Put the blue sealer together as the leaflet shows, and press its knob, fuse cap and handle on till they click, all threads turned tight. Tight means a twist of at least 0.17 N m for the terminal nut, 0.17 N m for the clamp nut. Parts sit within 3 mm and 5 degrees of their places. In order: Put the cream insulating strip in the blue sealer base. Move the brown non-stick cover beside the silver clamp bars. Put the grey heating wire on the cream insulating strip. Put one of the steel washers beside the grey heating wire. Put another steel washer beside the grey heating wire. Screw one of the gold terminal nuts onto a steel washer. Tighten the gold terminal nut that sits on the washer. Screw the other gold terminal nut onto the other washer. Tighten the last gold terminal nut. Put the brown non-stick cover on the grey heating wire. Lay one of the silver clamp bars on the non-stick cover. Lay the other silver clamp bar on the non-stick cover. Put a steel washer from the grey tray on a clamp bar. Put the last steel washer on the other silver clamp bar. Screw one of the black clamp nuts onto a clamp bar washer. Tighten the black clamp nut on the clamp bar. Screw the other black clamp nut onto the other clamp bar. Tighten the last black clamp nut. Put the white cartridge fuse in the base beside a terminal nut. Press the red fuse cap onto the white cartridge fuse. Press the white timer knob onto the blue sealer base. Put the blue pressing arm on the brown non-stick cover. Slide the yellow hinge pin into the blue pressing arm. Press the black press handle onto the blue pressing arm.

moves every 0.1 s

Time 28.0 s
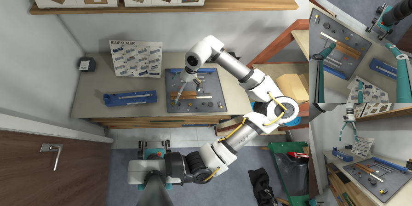C568 R542666338500600500400500498175t500404700i583548700m417548700e612608286

R499499499
hold
R499499499
Re502498499
R499500499e502495498
Re502492498
Re502492498
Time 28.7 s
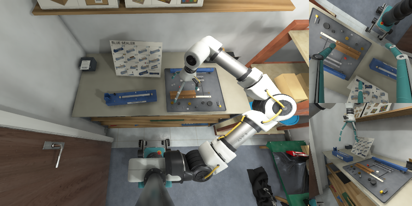C568 R542670342500600500400500498175t500404700i583548700m417548700e612610289

Re502490498
Re502489498
Re502487498
Re502485498
Re502484498
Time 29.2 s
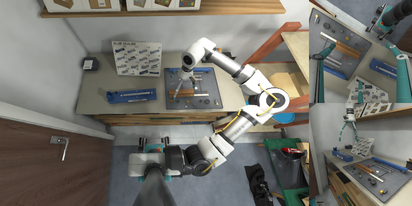C568 R542679350500600500400500498175t500404700i583548700m417548700e612613297

Re502484498
Re502485499
Re502484499
Re502484499
Re502485499
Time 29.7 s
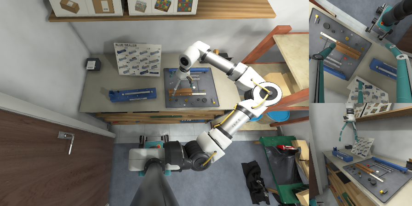C568 R542691358500600499400500498175t500404700i583548700m417548700e612617305

Re502486500
Re502485500
Re502485500
R498498498e502486501
Re502487501
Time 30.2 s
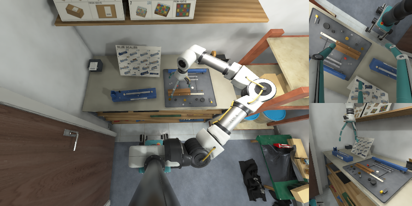C568 R541701363500600500400500498175t500404700i583548700m417548700e612620310

Re502489500
Re502492500
hold
Re502496499
hold
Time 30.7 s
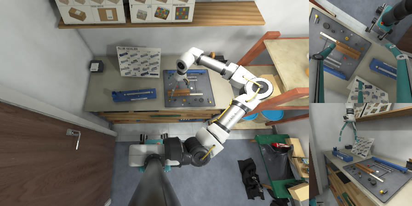C568 R541707364500600500400500498175t500404700i583548700m417548700e612621312

hold
hold
hold
Re505509500
Re508523503
Re509532505
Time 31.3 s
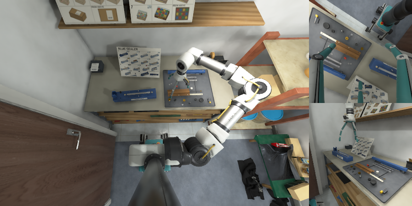C568 R541707364500600500400500498175t500404700i583548700m417548700e613623313

Re509536505
Re507536505
Re505535505
Re503534505
Re503534504
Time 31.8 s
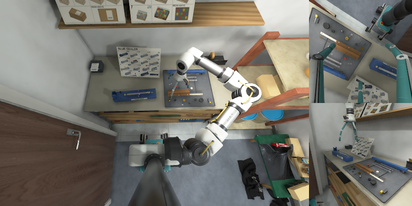C568 R541707364500600500400500498175t500404700i583548700m417548700e615638315

Re502534504
hold
hold
hold
hold
hold
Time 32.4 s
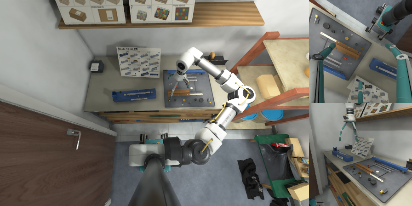C568 R541707364500600500400500498175t500404700i583548700m417548700e615647317

hold
R500498498 B500500501
R501498498 B500500503
R502498497500501500500 B500499504
R503499497 B500499505
R505499496500502500500 B500498507
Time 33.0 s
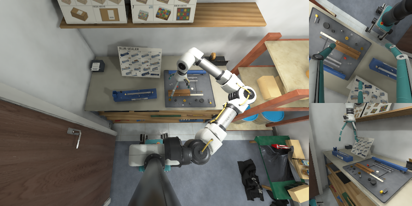C568 R542707364500600500400500499175t500404700i583548700m417548700e616647316

R507499496500502500500 B500498509
R507499495500503500500 B500498510
R509499495500503500500 B499498511
R509499494500503500500 B499498513
R510498493500504500500 B500498515
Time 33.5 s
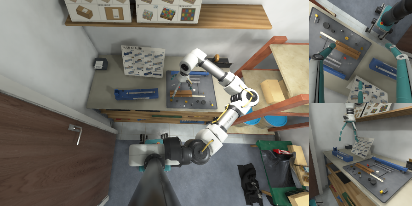C568 R546707362500600500400500503175t500404700i583548700m417548700e618647313

R511499492500504500500 B500497516
R512499492500504499500 B500497516
R514499491500504499500 B500497517
R514498490500505500500 B500497519
R514499490500505500500 B499496520
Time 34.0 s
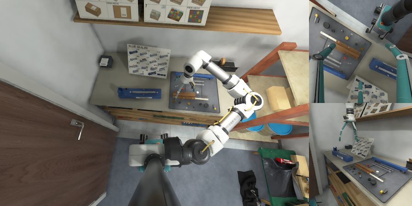C568 R552707359500600500400500510175t500404700i583548700m417548700e623647307

R515499489500505500500 B499496521
R516499488500505500500 B500496522
R517499488500506500500 B500496522
R517499488500506500500 B500496523
R517498486500506500500 B499496523
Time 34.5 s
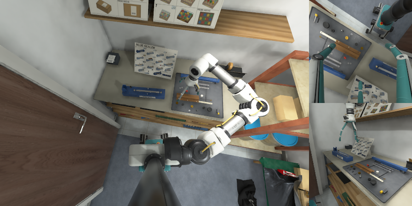C568 R560707354499600500402499518175t500404700i583548700m417548700e628648300

R516498486500506500500 B499495524
R517498485500506499500 B500495524
R517499485500506499500 B500495525
R517499485500506500500 B500496525
R516499484500507500500 B499496525
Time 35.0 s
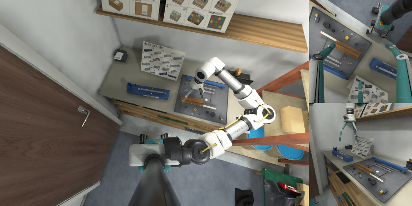C568 R567707349500600500403500526175t500404700i583548700m417548700e633649292

R516498483500506500500 B499496524
R515499483499506500500 B500495524
R516499484499506500500 B500495524
R515499484500506500500e510507477 B500495524
R515498483500506500500e509508476 B499496524
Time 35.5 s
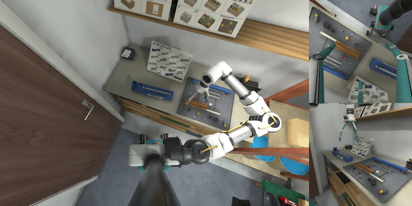C568 R575707342500600500407500536175t500404700i583548700m417548700e637650281

R514498483500506500500 B499496523
R513498483500506499500 B500496523
R512499484500506499500 B500496522
R512500485500505500500 B500496521
R511499484500505500500 B499496520
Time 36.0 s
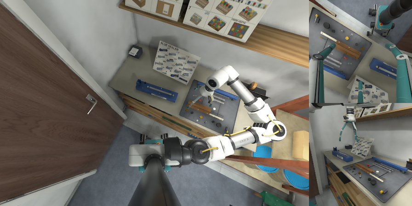C568 R581706335500600500410500544175t500404700i583548700m417548700e640651272

R510498485500505500500 B500497519
R509499485500505500500 B500497518
R508499487500504500500 B500497517
R508499487500504500500 B499497516
R507498487500504500500 B499497515
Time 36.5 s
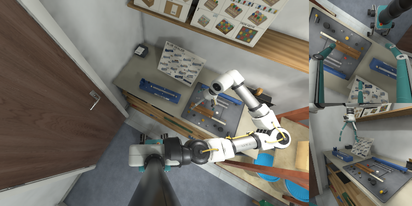C568 R585706329500600500413500550175t500404700i583548700m417548700e642651264

R506498488500504500500 B500497513
R505499490 B500498512
R505499491499503500500 B500498510
R503498492 B500499509
R503498492500502500500 B500499508
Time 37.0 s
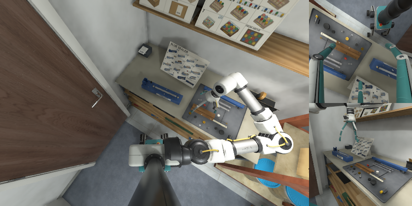C568 R587706326500600500415500553175t500404700i583548700m417548700e642651259

R502499494 B500499506
R501499495500501500500 B500499504
R500499496500501500500 B500499503
hold
hold
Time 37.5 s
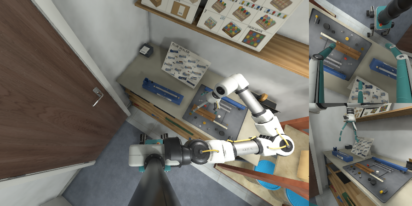C568 R588706324499600500416500555175t500404700i583548700m417548700e643652257

hold
hold
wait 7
R506507496500494500500t500501500i499500500m501500500
R513515494500487500500t500507500i494497500m506497500
R520523492500482500500t500512500i490494500m510494500
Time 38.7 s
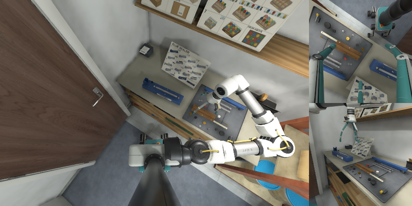C568 R590707324499600500414500552175t500405700i582548700m418548700e643652254

R523526491500480500500t500511500i490494500m510494500
R523527491501479500500t500511500i491494500m509494500
R523527491501479500500t500511500i491494500m509494500
R523527490501479499500t500511500i491495500m509495500
R523527490500479499500t500511500i490495500m510495500
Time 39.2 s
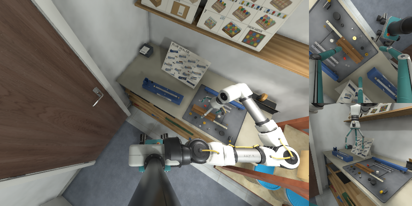C568 R600720320499600500402499521135t500427700i564537700m436537700e643652242

R524527491500478499500t500511500i490495500m510495500
R524527491500478500500t500511500i490495500m510494500
R524526491501479500500t500511500i490494500m510494500e497501478
R523527490501479500500t500511500i490494500m510494500
R523527491501479500500t500511500i490494500m510494500
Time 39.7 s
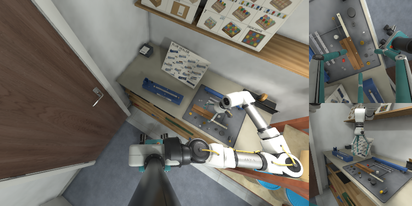C568 R611733317499600500401499488098t500445700i548528700m452528700e641652234

R523527491500478499500t500512500i490494500m510494500
R523527491500479499500t500512492i490494495m510494494
R523527491500479499500t500512481i490494484m510494483
R524526491501479500500t500512470i490494474m510494474
R524527490501478500500t500511477i491494474m510495475
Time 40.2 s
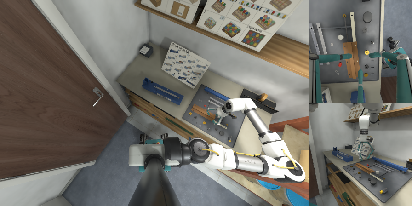C568 R621744314500600499408500461060t500464685i532518688m468518687e641651229

R524526491501478500500t500511488i491495484m509495485e498503494
R523527491500479499500t500509497i491495494m508495494
R523527491500479499500t500503499i497498498m503498498
R523527491501479499500t500505498i494497498m505497498
R522527491501480500500t500500501i499500500m501500500
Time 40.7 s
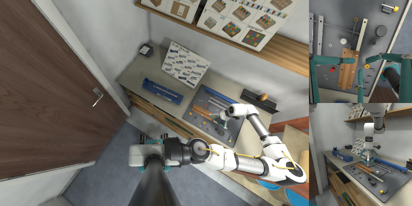C568 R632757309500600500428500431031t500478666i519511666m481511666e640650227

R520527492501482500500t500502499i497498499m503498499
R516527494500485500500t500500501i500500501m500500501
R512526495500489499500t500502500i498499500m502499500
R507524497500493499500t500500501i501501501m499500501
R503521498501496499500
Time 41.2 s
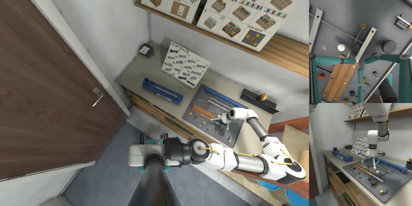C568 R639768307500600500443499418026t500480667i516510667m483510667e641651230

R501516499
R500510499501499500500
hold
hold
R499499500500500500500
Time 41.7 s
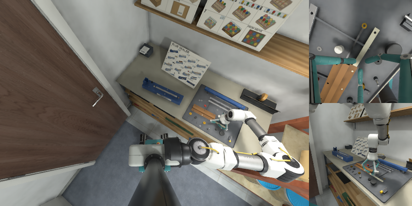C568 R640774307500600500445500416028t500480667i518510667m482510667e641651232

hold
hold
hold
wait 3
R497497499
hold
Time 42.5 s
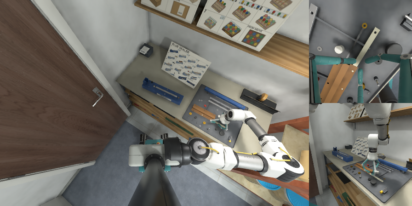C568 R639773307500600500445500416028t500480667i518510667m482510667e641651232

hold
hold
hold
R499505500499500499500
R499511501
R499514501
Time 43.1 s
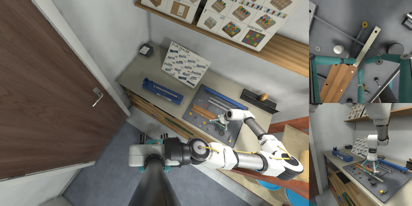C568 R639776307500600499445500416028t500480667i518510667m482510667e641651234

R500511501
R499507499
R498504499
hold
hold
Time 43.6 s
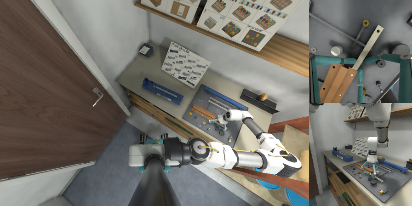C568 R639779307500600499445500416028t500480667i518510667m482510667e642652236

hold
Rt500505500i496498500m504498500
hold
Rt500505500i496497500m504498500
Rt500499500i496497500m504498500
Rt500499500m504498500
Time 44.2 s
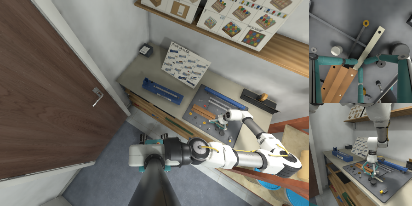C568 R639779307501600499445500416019t500484668i513508667m487508667e642652236

Ri496497500m504497500
Ri496497500m504497500
Ri496497500m504497500
Ri496497500m504497500
Ri496497500m504497500
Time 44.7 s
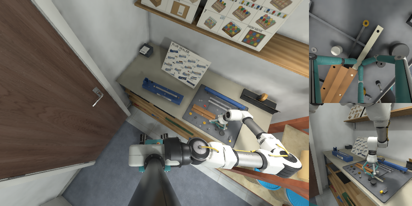C568 R639779307501600500445500416012t500482668i508505668m492505668e642652236

Ri496497500m504497500
Ri496497500m504497500
Rt500501500i495496500m504496500
Rt500504498i497497497m503497497
Rt500506497i494496495m506496495
Rt500508496i493496494m507496494
